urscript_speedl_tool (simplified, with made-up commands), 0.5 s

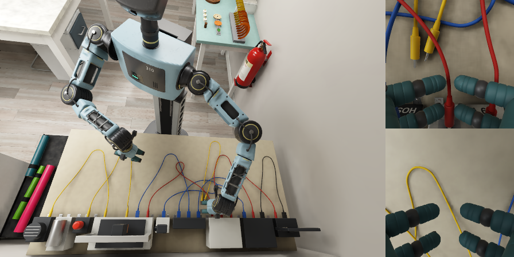R -198 884 281, 0 100 0, 96 0 -27, 20, tips 19 -18 109, 19 18 109, -19 18 109, -19 -18 109. L 220 959 50, -1 100 0, 100 1 -1, 7, tips 19 12 108, 19 -12 108, -19 -13 109, -19 13 108. Base. Camera 984, 11 88 46, 99 -13 0

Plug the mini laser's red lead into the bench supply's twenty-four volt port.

right: speedl(in_tool([0.001, 0.000, 0.000, 0.00, 0.00, 0.00]), a=5)
right: rq_move(209)
right: set_thumb([0.000, 0.000, 0.000])
right: set_index([0.000, 0.000, 0.000])
right: set_middle([0.000, 0.000, 0.000])
right: set_ring([0.000, 0.000, 0.000])
left: speedl(in_tool([0.017, -0.001, 0.009, -0.02, 0.01, -0.02]), a=5)
left: rq_move(224)
left: set_thumb([0.000, -0.002, 0.000])
left: set_index([0.000, 0.000, 0.000])
left: set_middle([0.000, 0.000, 0.001])
left: set_ring([0.000, 0.000, 0.000])
set_base([0.001, 0.000, -0.002])
